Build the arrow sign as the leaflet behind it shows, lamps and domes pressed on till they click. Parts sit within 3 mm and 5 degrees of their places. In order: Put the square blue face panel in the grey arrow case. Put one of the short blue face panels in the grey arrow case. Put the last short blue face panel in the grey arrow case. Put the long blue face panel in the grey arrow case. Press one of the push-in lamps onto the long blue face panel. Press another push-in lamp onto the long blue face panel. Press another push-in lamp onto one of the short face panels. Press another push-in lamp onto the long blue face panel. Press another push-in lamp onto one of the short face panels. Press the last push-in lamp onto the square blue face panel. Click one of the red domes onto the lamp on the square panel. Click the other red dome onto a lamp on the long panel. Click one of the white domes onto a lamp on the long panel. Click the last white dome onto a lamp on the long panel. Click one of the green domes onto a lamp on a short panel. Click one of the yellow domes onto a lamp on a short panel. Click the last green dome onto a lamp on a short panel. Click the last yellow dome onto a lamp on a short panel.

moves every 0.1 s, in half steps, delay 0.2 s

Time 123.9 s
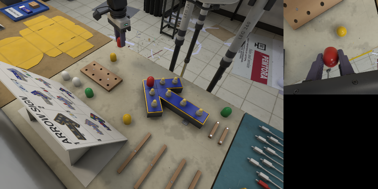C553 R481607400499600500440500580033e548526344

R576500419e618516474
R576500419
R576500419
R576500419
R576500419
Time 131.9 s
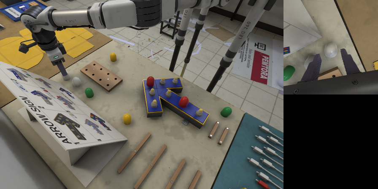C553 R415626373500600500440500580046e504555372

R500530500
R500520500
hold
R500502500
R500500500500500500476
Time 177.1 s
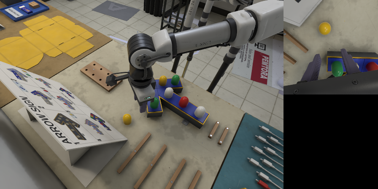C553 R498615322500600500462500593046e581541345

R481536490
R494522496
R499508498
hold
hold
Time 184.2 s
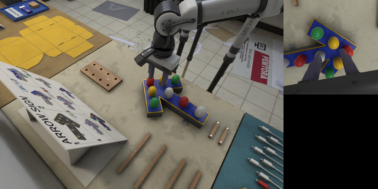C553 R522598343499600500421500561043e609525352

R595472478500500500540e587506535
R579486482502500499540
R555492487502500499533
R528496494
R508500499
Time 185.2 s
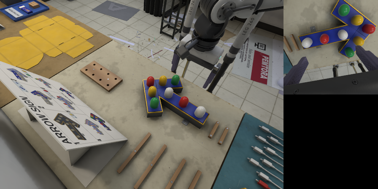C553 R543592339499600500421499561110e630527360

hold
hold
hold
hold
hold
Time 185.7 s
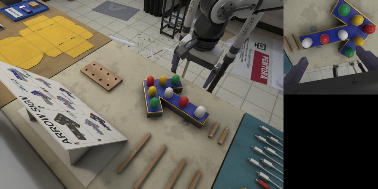C553 R543592339499600500421500561110e630527360

done
